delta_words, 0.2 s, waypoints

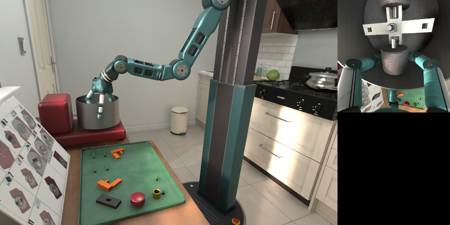R -308 292 868, -16 98 -7, 98 15 -17, 71, tips 0 -37 152, 37 21 156, -45 26 153. Base. Camera 445, 1 31 95, 100 -4 0

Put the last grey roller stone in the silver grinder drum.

R right 0 tipaway 0 close 15t500510497i487493497m500500500 B500500500
